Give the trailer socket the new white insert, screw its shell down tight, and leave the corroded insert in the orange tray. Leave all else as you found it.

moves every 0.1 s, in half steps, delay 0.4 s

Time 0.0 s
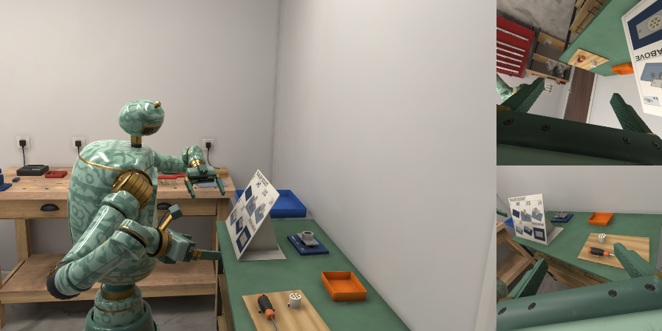C513 R476610488565535567571504429110e390634480 L469613609538553424589501546110e440609716

hold
R498494501 L500494500
R497484499e491478497 L498484501e495472503
R497470499e484458494 L497470499e487448506
R497458499e486448493 L496456501e484438506
R497448499e491448489 L497448499e488434503
R500450500e493452490 L500452500502500499500e489440502
R500458500e493456493 L500458500e488448501
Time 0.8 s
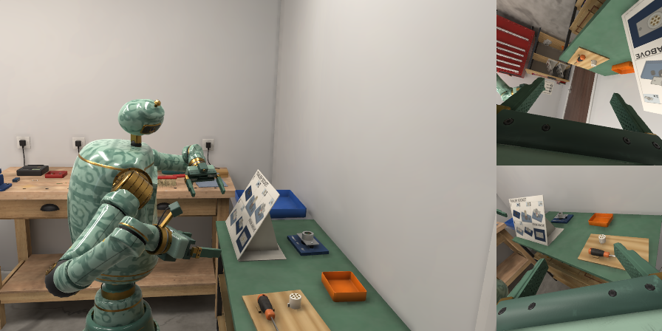C513 R476608488565535567571504429110e389632480 L469610609538553424589501546110e440607716

R498462501e492458496 L498460501500500500500e487452502
R498460501e492458496 L498460501e487454502
R500458500e494458494 L500460500e488454501
R502460499e495458496 L500462500e488454501
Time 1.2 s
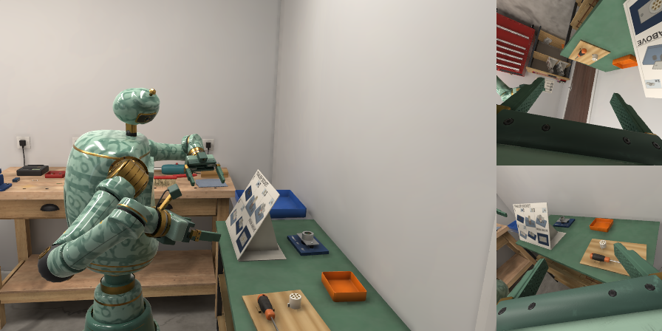C513 R476597488565535567571504429110e387620478 L469599608539553425589500546110e437593717

R500458500e494456494 L500458500e488452501
R500458500e494456494 L500458500e490452499
R500464500e495458496 L501462502e490456499
R501472502e492460498 L501470502e488462501
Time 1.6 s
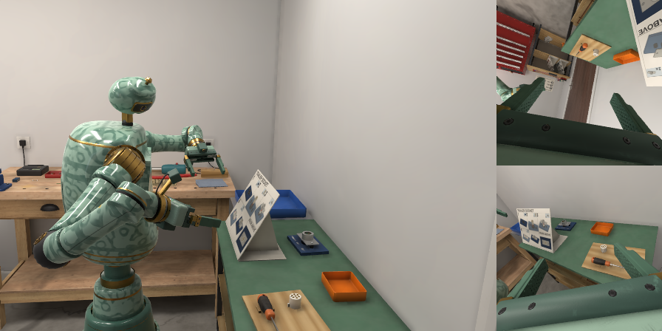C513 R476589488565535567571504429110e386610476 L469591608539553424589500546110e434582717

R501484502e493472500 L500486500e491476501
L500496500
hold
hold
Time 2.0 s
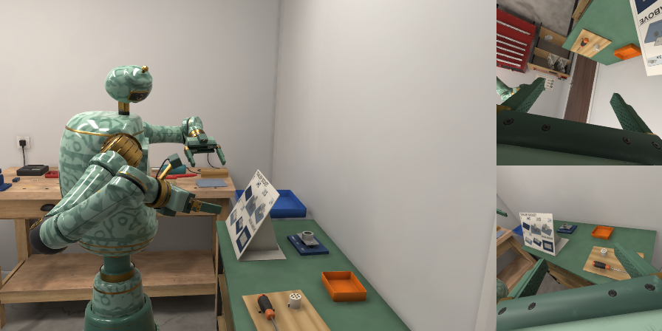C513 R476580488565535567571504429110e385601475 L469582609539553424589500546110e432571717

hold
hold
B501499499
B505495495
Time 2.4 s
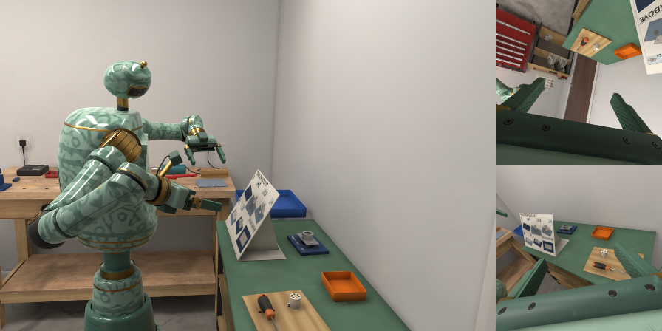C513 R476579488565535567571504429110e384597475 L469581609539553424589500546110e431569717

B511489490
B517483485
B522478480
B526473476
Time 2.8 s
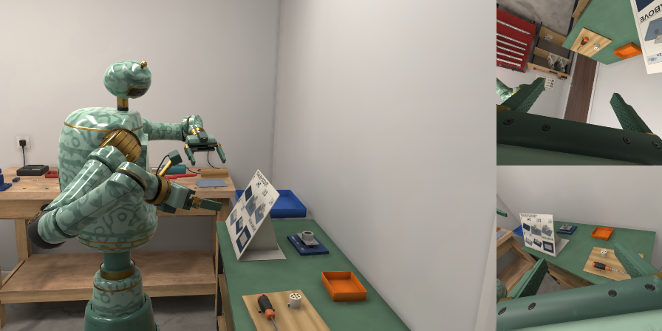C513 R476578488565535567570504429110e384597475 L469581608539553424589500545110e431568717

B528470474
B530469473
B531469472
B530469472
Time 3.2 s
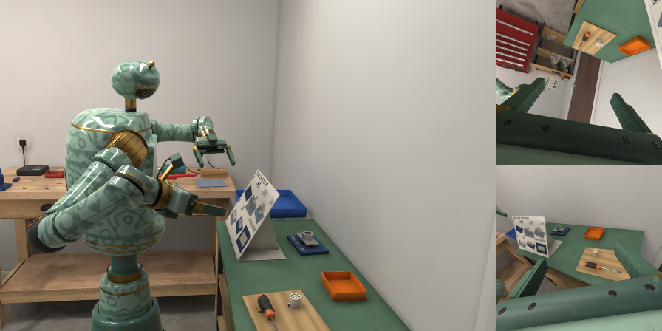C513 R480578477569535563567504425110e387597470 L480581597535553422591500541110e445568709

B529470473
B526473476
B522477480
B518482484
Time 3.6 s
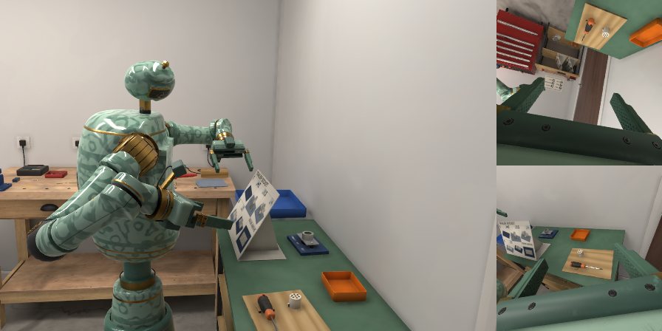C513 R486579458574535557560504420110e392597460 L496581578528553420594500533110e470568693

B512488489
B506494495
hold
hold
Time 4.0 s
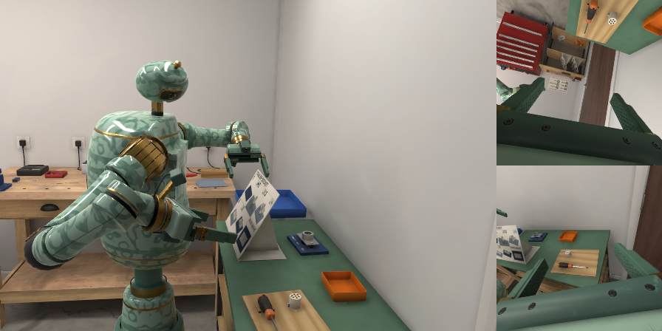C513 R489579442578535552554504416110e395597450 L507581561522553418597500526110e491568677

hold
hold
hold
hold
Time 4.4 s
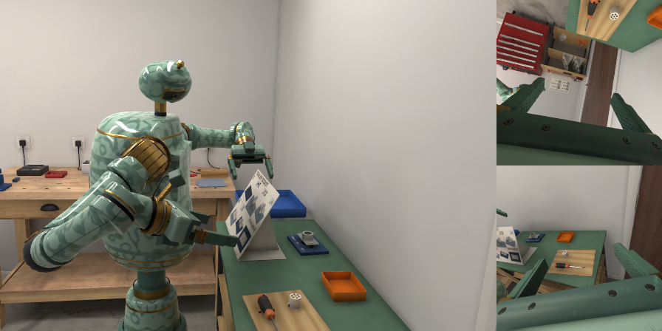C513 R489579439579535551553504415110e396597447 L509581558521553418597500525110e496568673

hold
hold
R504500504503500500500
R509500508510498498500
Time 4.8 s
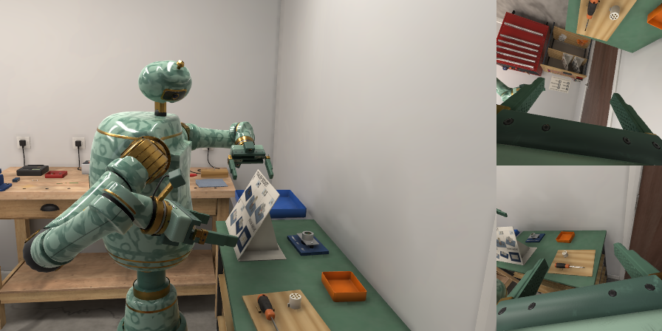C513 R490579439579535551553504415110e396597447 L509581558521553418597500525110e496568673

R514498514516498498500
R522498521521498498500e510508498
R528498526530496498500e511510500
R530496529535494498500e517514500
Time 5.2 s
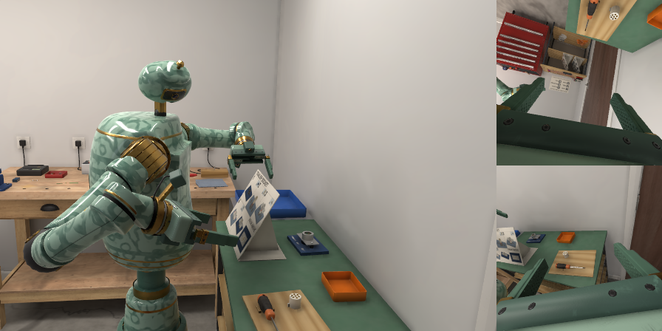C513 R490579440579535551553505415110e396597447 L509581558521553418597500525110e496568673

R535492533542494499500e521518501
R539492537550492500500e526522502
R543490541554490502500e528524502
R546488541561490506500e531524502
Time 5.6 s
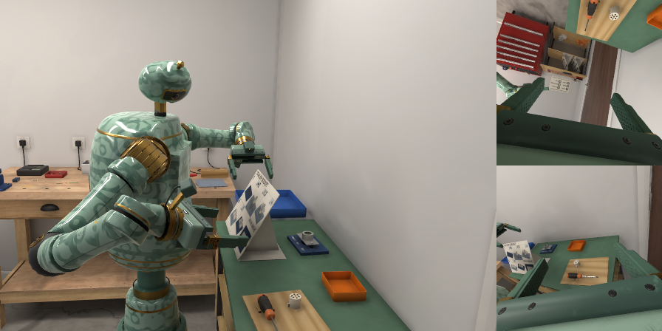C513 R495578445577522560556521420110e399600447 L509581558521553418597500525110e496568673

R551486543565488510500e535526503
R553484543570486514500e540526505
R558486541575482519500e540524505
R562490540581480525500e544524506
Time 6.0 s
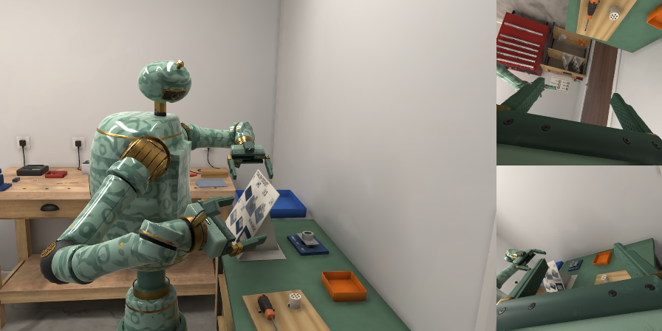C513 R503577452573501568560546435110e405604447 L509581558521553418597500525110e496568673

R566498541584478530500e545524507
R572506544586474538500e548524507
R576516545585470545500e551520507
R580528552583468552500e551516507
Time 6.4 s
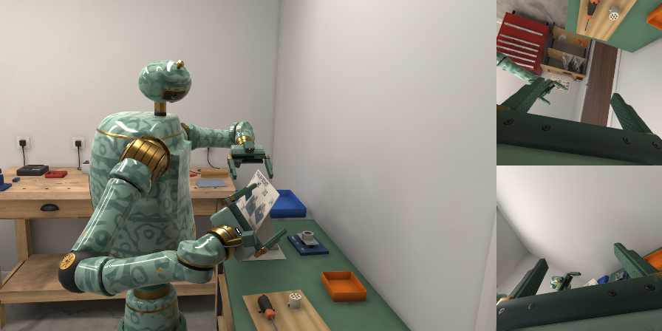C513 R517573463565468569557581483110e414609448 L509581558521553418597500525110e496568673

R582542562582466559500e551512507
R581558572581464566500e553510509
R580574584578462572500e553508509
R573590594573462577500e554502504
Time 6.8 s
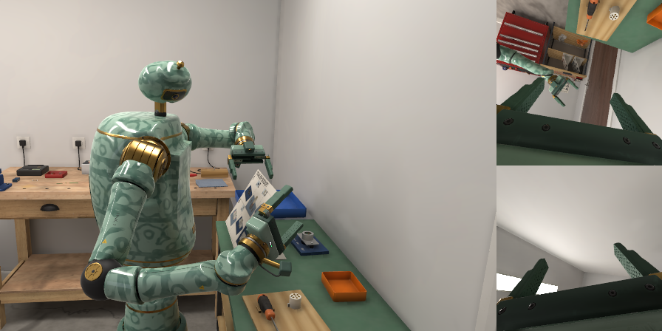C513 R534575472565448555526583549110e425614449 L509581558521553418597500525110e496568673

R566604602571462587500e557496501
R558618599567466597500e558488497
R547628587562472606500
R531630566554482609500
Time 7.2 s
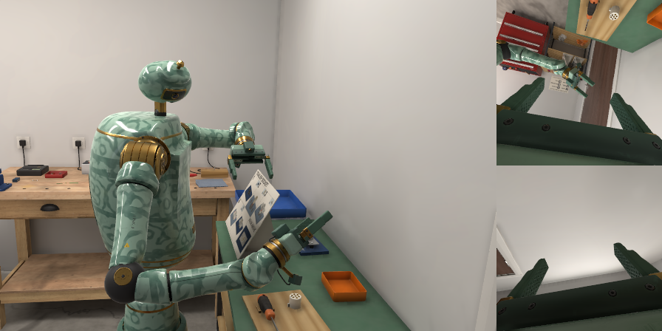C513 R550587487575451545478546586110e437617451 L509581558521553418597500525110e496568673

R514624544545492609500
R496616524538498605500
R480606509532506602500e545454479
R465590497525510598500e539454479
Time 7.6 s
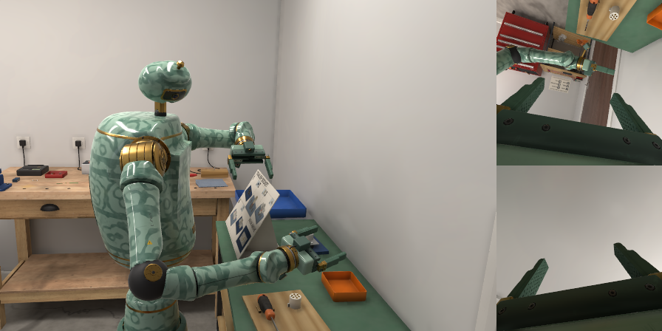C513 R564615510586492550451461578110e450615452 L509581558521553418597500525110e496568673

R452578487518514594500e534456482
R442564480515518589500e529458484
R436548478510520582500e525460485
R434536473506520575500e522462488
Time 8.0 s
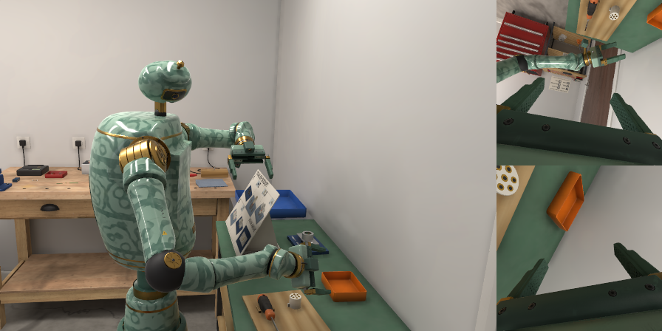C513 R563638515576536555494421561110e460608449 L509581558521553418597500525110e496568673

R434524473505520571500e520464488
R436514472502518565500e517468491
R440504473499516557500e513472493
R447498474498516548500e510474493
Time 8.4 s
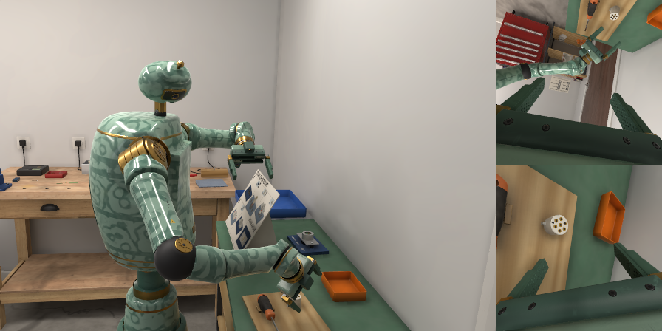C513 R549654511541574553560434546110e466599445 L509581558521553418597500525110e496568673

R451494479498514542500
R458490480498512537500
R467490482498510528500
R476492488498506523500
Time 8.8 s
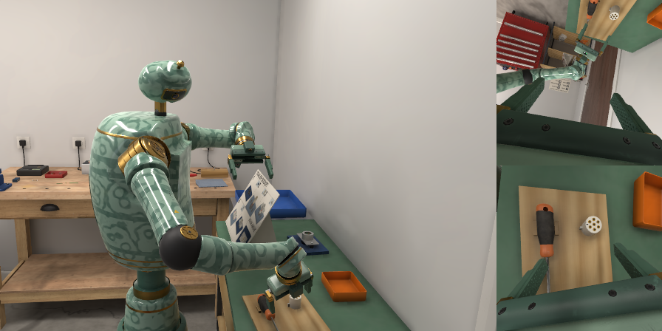C513 R536656504510586550589469535110e469591443 L509581558521553418597500525110e496568673

R483494492499504516500
R490496496499502510500
R494496497
hold
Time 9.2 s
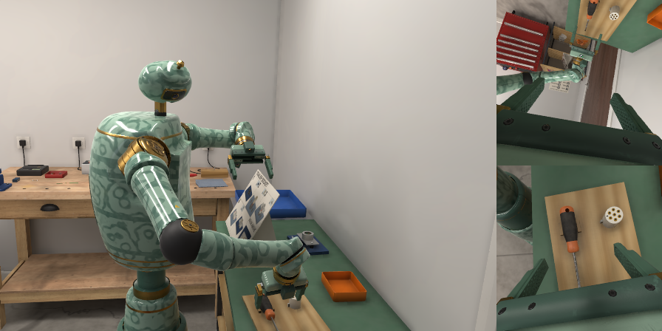C513 R527655500492587548596494527110e470587441 L509581558521553418597500525110e496568673

hold
R499508504500500500460
R497518509500502500460
R496530516503502500460
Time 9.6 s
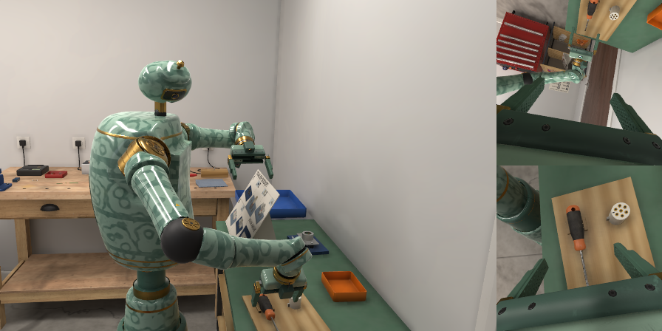C513 R525654499487587548597500525110e470586441 L509581558521553418597500525110e496568673

R493540521503500500476
R493544521
R493542521
R493536519500502500500
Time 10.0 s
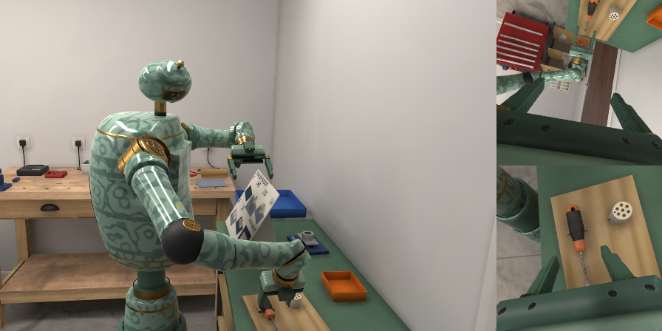C513 R525656500487587548597500525070e470587441 L509581558521553418597500525110e496568673

R495528517
R496520510
R497512509
hold
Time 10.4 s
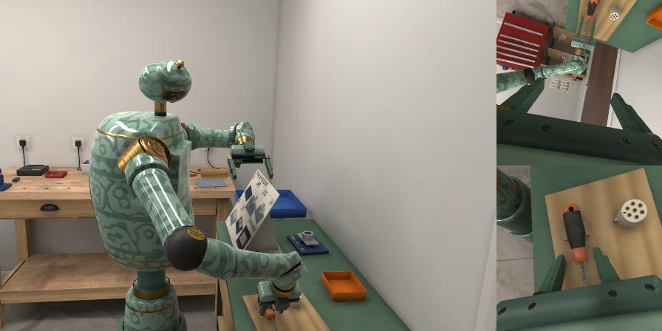C513 R524666505487586549597500525046e471593445 L509581558521553418597500525110e496568673

hold
hold
R500500500500500500484
hold
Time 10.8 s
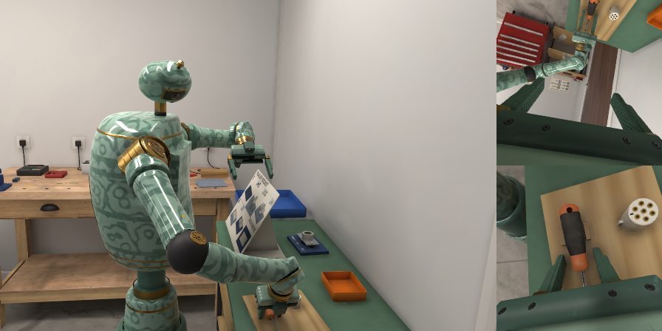C513 R523670507488586549597500524046e472595447 L509581558521553418597500525110e496568673

hold
hold
R499500501500500500470
hold
hold
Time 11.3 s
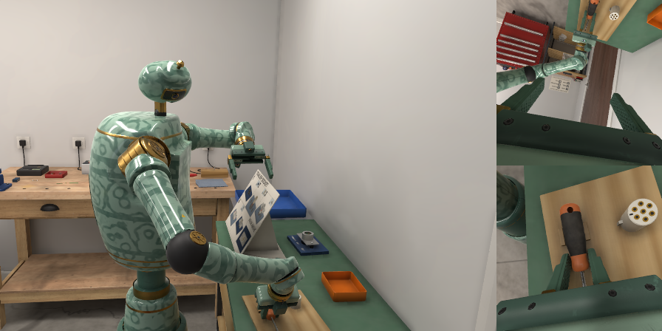C513 R523670508488586549597500524030e472596447 L509581558521553418597500525110e496568673

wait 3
R499490499 L499500501496492513460
R499474499 L500502503492482528460
R500452503 L503506506488470550460
R500436508503500500500 L504508510485460568490
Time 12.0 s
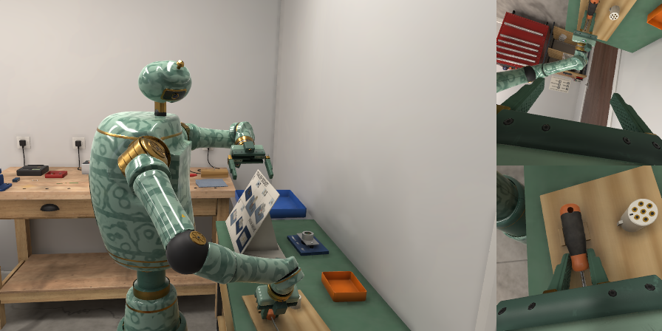C513 R523670508488586549597500524027e472596447 L509581558521553418597500525110e496568673

R499426521507504501500 L504508510482454580500
R495420540511506503500 L504508510481450584500
R494416561517508502500 L504508510482448588500
R493416577520512502500 L504508510482448588500
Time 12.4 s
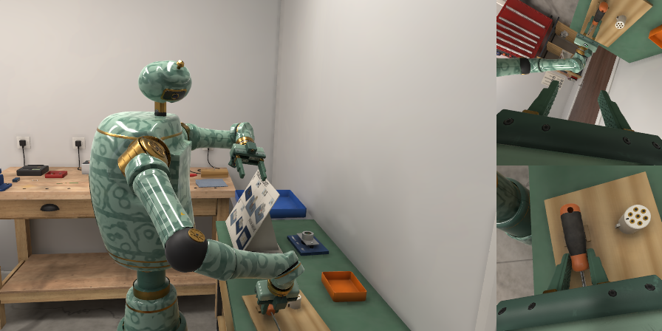C513 R523665508488586549597500524027e471593445 L510581559520553417590523537066e495569673

R492414584524514504500e510484498 L504510510482448588500
R492416584526514502500 L504510510484450587500
R492416584526514502500 L504510510485450588500
R491414585526512502500 L504508510487448589500
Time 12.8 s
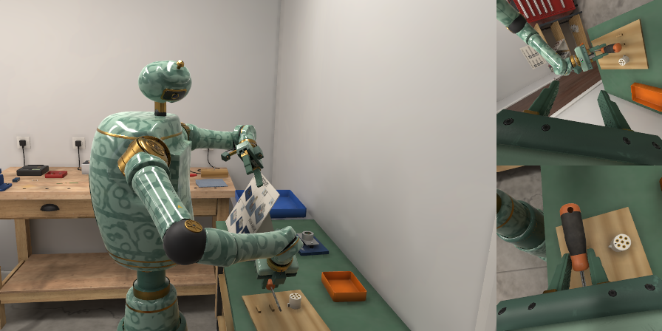C513 R522648516489582556598499520027e471588442 L511583561517552417540574555065e493571676

R492420581524512504500 L503508508487448589500
R495428572523512502500 L503510508487450587500
R496446551516508501500 L504510510488450588500
R497464533510504501500 L504508510488450588500
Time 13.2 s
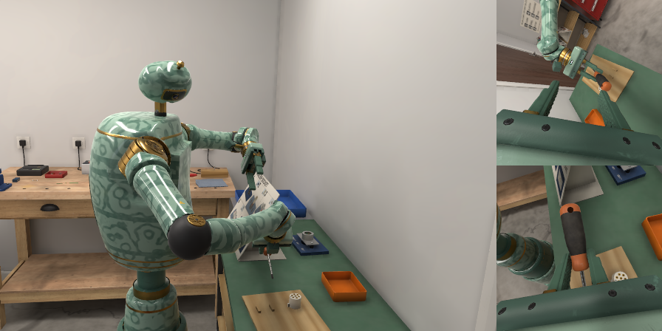C513 R521631532494572569599499510027e474585443 L512585563515552416473584547065e491572678

R499482516506502500500 L504508510489450589500
L504510510489450589500
L504510510489450589500
L504510510491450591500
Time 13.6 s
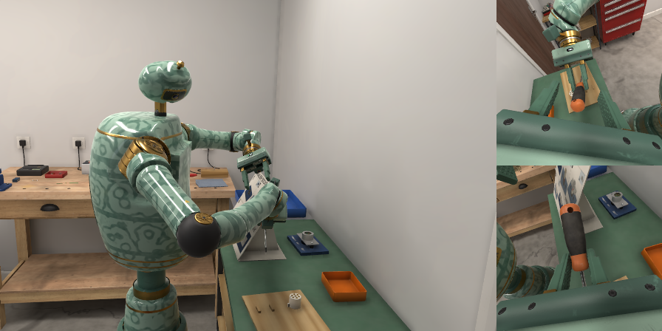C513 R519614550499559581600500501027e478585445 L513588565512551415408539510065e489572680

L504508510492450589500e495484509
L503508508492452589500e496482507
L503508508492452589500
R499498501 L504510510495452589500
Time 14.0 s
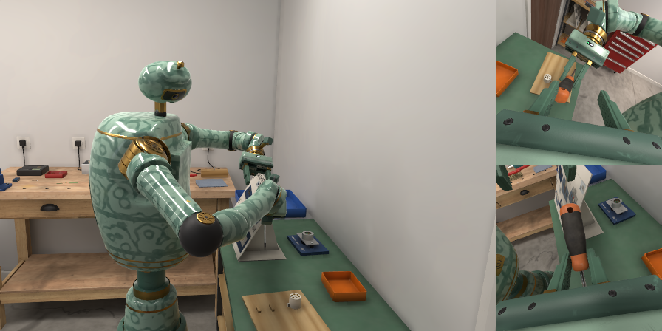C513 R519612551500557582600500500027e479585446 L514590568509551414408471473065e488571682

L504510510495450589500
L504508510495450589500
L504508510497452591500
L503510511497452591500
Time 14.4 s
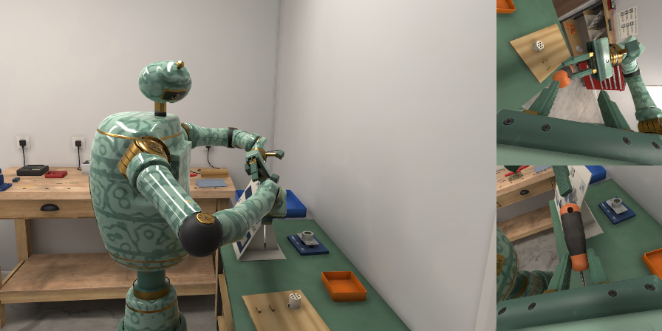C513 R519612551500557582600500500027e479585446 L515592570507550414464421451065e486568683

L503510511497452591500
L504508510498452589500e500476500
L504508510499454585500
L504506507500460578500
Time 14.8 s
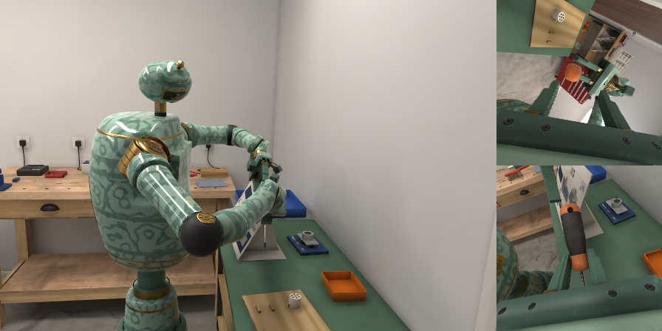C513 R519612552500557582600500500027e479585446 L517594571505550413532417454065e486565684

L503506506501470559500
L502504504501480537500
L500500503499490518500
hold
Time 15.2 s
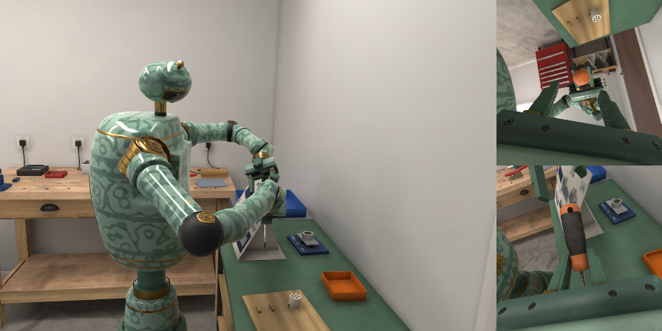C513 R519612552500557582600500500027e479585446 L518596574502548413593468484065e485561685

hold
L500504492501500499485
L500510483
L502516472499502499500
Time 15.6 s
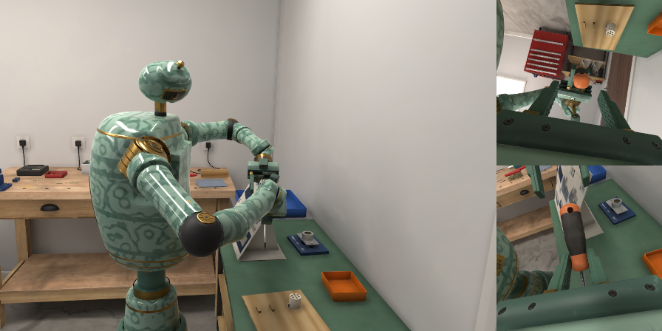C513 R519612552500557582600500500027e479585446 L518597575500548412600499500065e485559685

L505522463
L502524458
L500524456
L499522458
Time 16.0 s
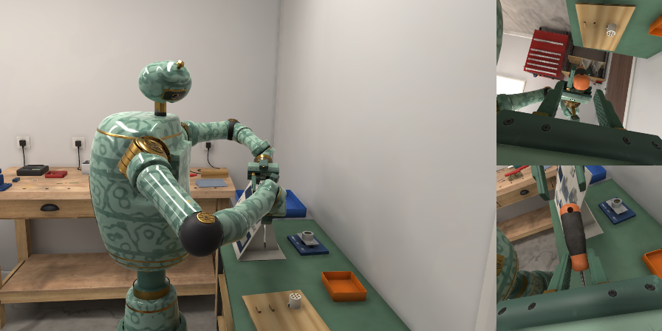C513 R518612552500557582600500500027e479585446 L518598574500548413600500500051e487559684

L499518463
L498514473
L498510484
L498504493
